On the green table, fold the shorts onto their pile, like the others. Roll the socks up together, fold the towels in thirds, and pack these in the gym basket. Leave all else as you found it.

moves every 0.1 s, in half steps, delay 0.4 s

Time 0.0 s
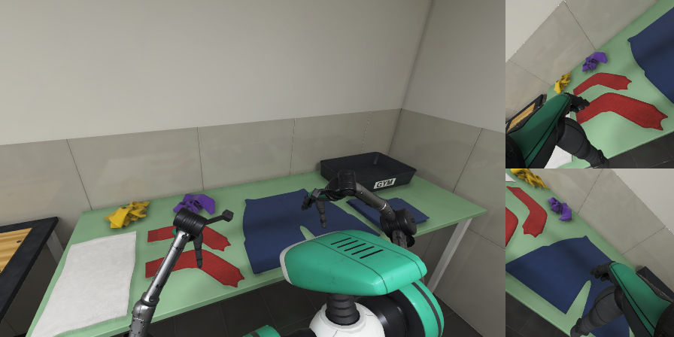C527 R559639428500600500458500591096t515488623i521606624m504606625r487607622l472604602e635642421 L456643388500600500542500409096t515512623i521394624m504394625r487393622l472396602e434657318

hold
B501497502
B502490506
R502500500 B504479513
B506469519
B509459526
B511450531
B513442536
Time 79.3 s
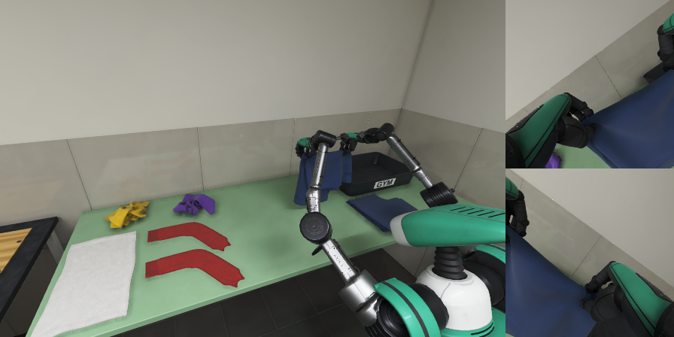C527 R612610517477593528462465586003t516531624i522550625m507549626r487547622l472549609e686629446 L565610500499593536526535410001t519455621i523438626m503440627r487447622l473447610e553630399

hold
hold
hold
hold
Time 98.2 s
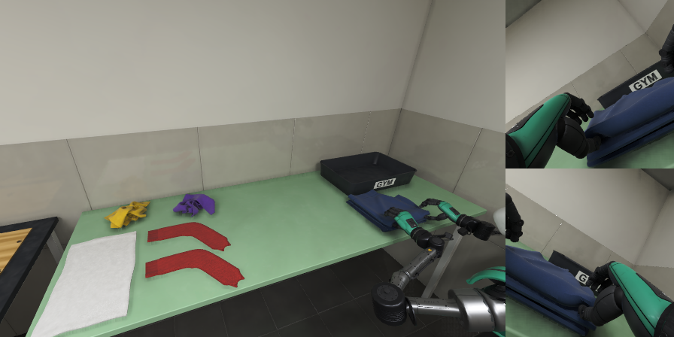C527 R716677488462564566477424561037t515521625i521573625m504573625r488573621l472575609e825677446 L668677471487564576522576439037t515479624i521428625m504427625r487427622l472425609e610680370

R504490488470498483500 L505490491466502495500
R503492494470498483500 L503492494467502493500
R500494498470496483500 L502496498467502493500
R500502500476498486500 L498502498473502494500
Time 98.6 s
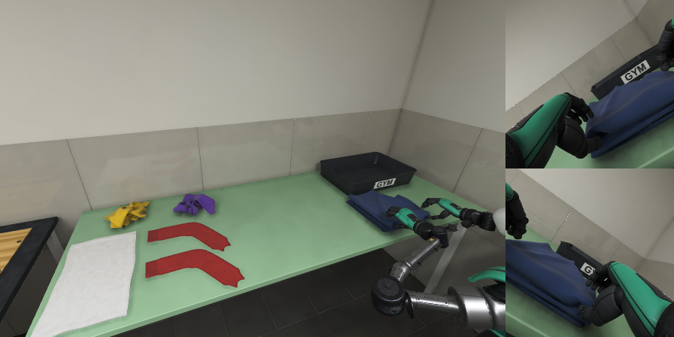C527 R717676486469579553469439573037t515521625i521573625m504573625r488573621l472575609e823671449 L668676468490579560523560424037t515479624i521428625m504427625r487427622l472425609e610674373

R500510498481498491500 L500508500481502495500
R500520498489500494500 L500520500488500496500e500496502
R500526500492500497500 L502526500492500497500
R500532500 L500530500
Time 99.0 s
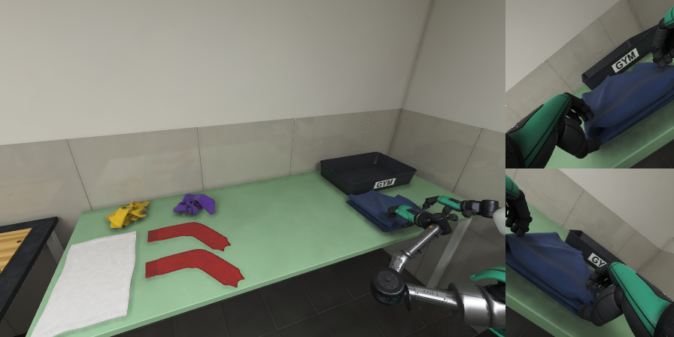C527 R718675483478591534462459583037t515521625i521573625m504573625r488573621l472575609e819668452 L669675466494591540524540412037t515479624i521428625m504427625r487427622l472425609e611671379

R500528500498500500500e507504495 L500530500496500499500
R500522500498500500500 L498524500
R500514500 L498514500
Ri501500501 L500508500
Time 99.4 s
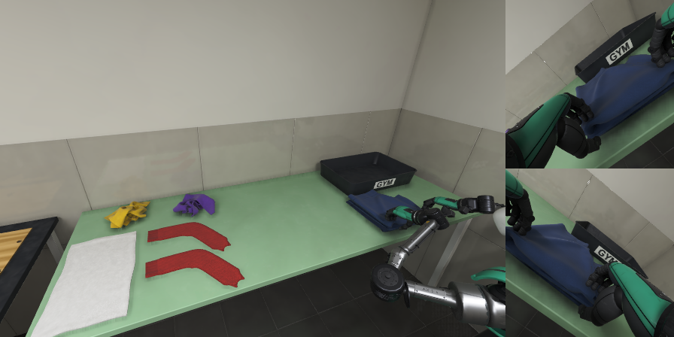C527 R718678483482595525459470586037t515521625i521573625m504573625r488573621l472575609e817668453 L669679465497595530525530408037t515479624i521428625m504427625r487427622l472425609e611670380

L500506500
hold
R500502502498500498500 L498502500r500500499
R500488502 L498488502496500499500m500501501
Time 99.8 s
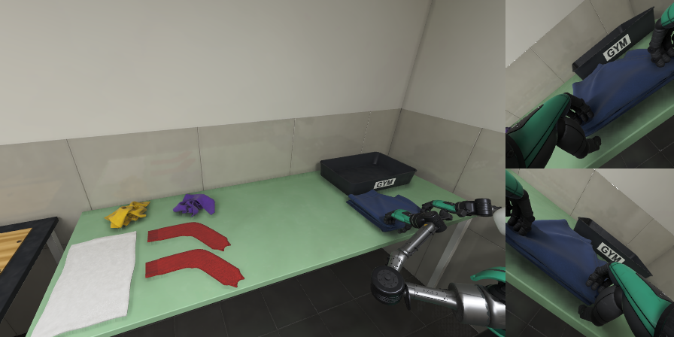C527 R718683483482596524459471587037t515521625i521573625m504572625r488573621l472575609e818669453 L669683465498596529525529407037t515479624i521428625m504427625r487427622l472425609e611671379

R499468506496500497500 L497468504
R498442510496500497500i499500500 L495442507496500497500
R502424512494500497500 L491424509494500497500
R511420522 L476418508
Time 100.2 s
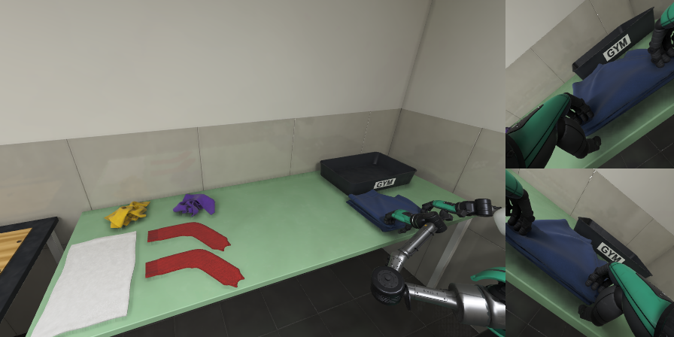C527 R718683483483596524459471587037t515521625i522572626m504573625r488573621l472575609e818669453 L669683465498596529525529407037t515479624i521427625m504427625r487427621l472425609e611672379

R517424531496500497500e495466505 L464424509496500499500
R526430538e502468500 L454432511496500499500
R530434543498500500500e504472499 L446434512
R533438546496500499500 L444436512498500500500
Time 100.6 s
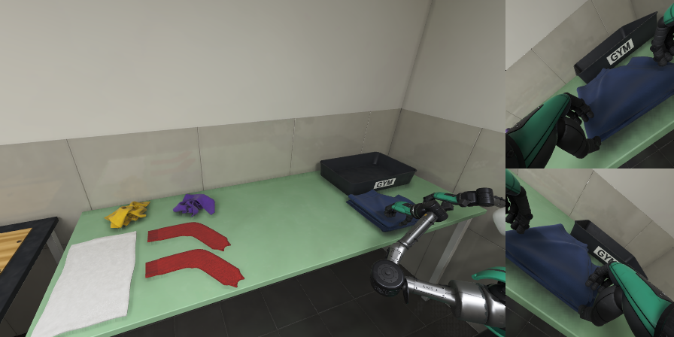C527 R718671485485597521459475588037t515521625i521572626m504572625r488573621l472575609e815665455 L668671467499597526525525406037t515479624i521428625m504428626r487427621l472425609e612668383

R531440545 L446438512498500500500
R523452532 L460454508
R515472519500500498500 L475472504
R507488507 L488488502500500500500
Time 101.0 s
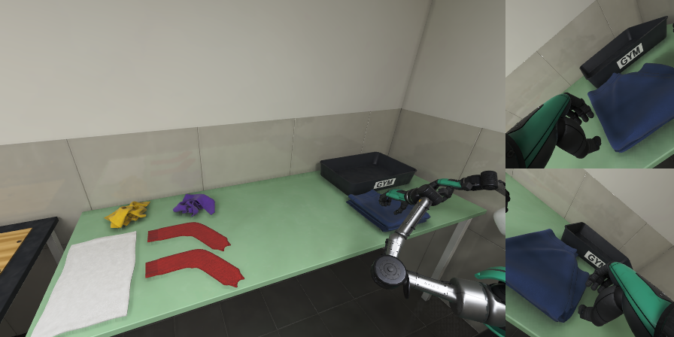C527 R723657493485597519459477588037t515521625i521572626m504572625r488573621l472575609e814659456 L658657469499597523525523406037t515479624i521428625m504428626r487427621l472425609e612662384

R502496502500500500500 L496494501
hold
L502500498500500500500
hold
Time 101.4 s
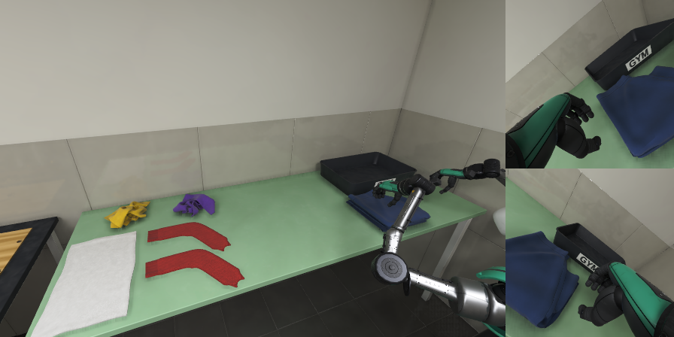C527 R728649499486598517458478588037t515521625i521572626m504572625r488573621l472575609e814656456 L651649471499597522525522406037t515479624i521428625m504428626r487427621l472425609e612658384

R500492498 L500492498
R501474496502500500500e488498500 L501474496e510492504
R503454494e479488495 L501454494502500500500e517480505
R503438494e477474490 L503438494e524468504
R503438494e475470490 L503440494e525468506
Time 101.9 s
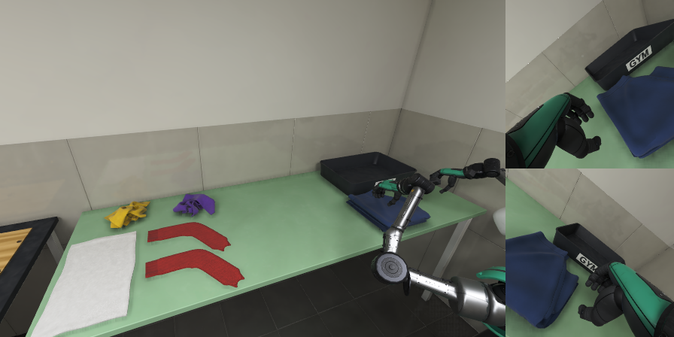C527 R728649499486597517458478588037t515521625i521572626m504572625r488573621l472575609e814655456 L651649471500598522525522406037t515479624i521428625m504428626r487427621l472425609e612658384

R500448500500500500500e479470489 L500450500500500502500e524468504
R497458504e484470487 L497458504e522468499
R497464504e484472485 L499464504e521470497
R498468502e484476485 L500468502498500500500e523474497
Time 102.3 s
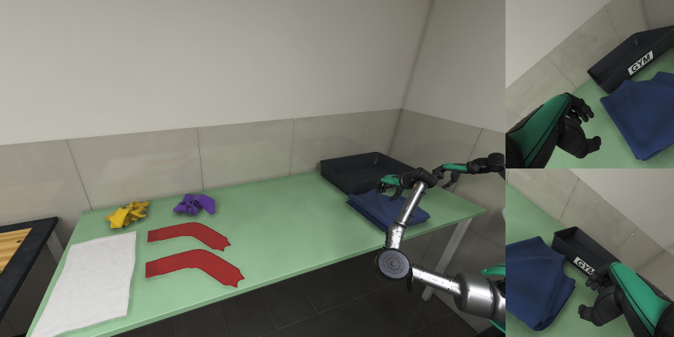C527 R728640498485597518458477588037t515521625i521572626m504572625r488573621l472575609e810653455 L651640470500597523525523406037t515479624i521428625m504428626r487427621l472425609e615654386

R499482504498500500500e486484484 L500482502e521482493
R499498504e487502490 L497498504498500500500e516500498
R499506504 L499506504
hold
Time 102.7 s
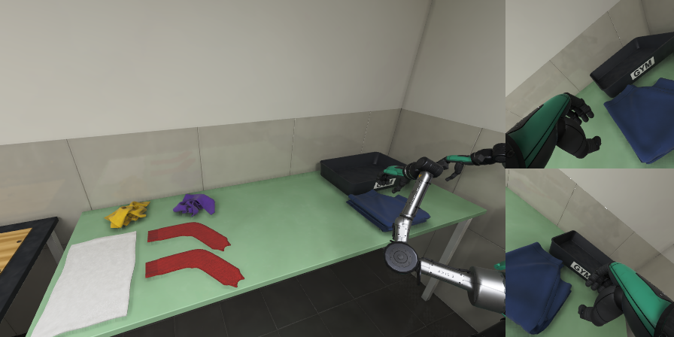C527 R728630498485597518458477588037t515521625i521572626m504572625r488573621l472575609e806646453 L651631470499597523525523406037t515479624i521428625m504428626r487427621l472425609e620647386

hold
hold
hold
B500501500
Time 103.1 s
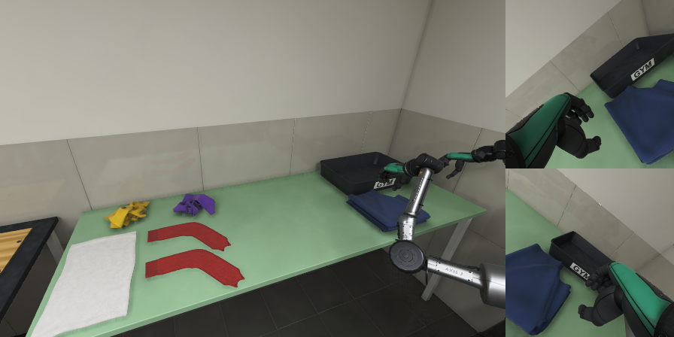C527 R728629499485597517458478588037t515521625i521572626m504572625r488573621l472575609e804646450 L651630470500598522525521405037t515479624i521428625m504428626r487427621l472425609e623646385

B502505501
B504511502
B506516504
R492498497500500498500 B508521505
